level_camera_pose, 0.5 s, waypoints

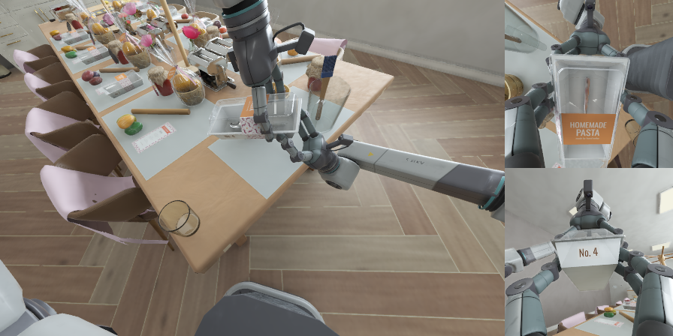R 46 253 277, -67 -73 13, 22 -2 98, 72, tips 0 -45 146, 12 47 147, -12 43 147. L 20 233 283, 22 98 -4, -22 1 -97, 85, tips 0 52 146, 12 -50 147, -12 -49 147. Camera 1212, -8 83 55, 100 10 0
R512563319433427513522498598072t500500500i500500500m500500500 L505558321522598496478501403085t500500500i500500500m500500500

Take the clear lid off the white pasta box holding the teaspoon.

R512563319433427513522498598058t500520497i500483499m500483498 L505557321522597497478502402066t500484500i500509500m500510500
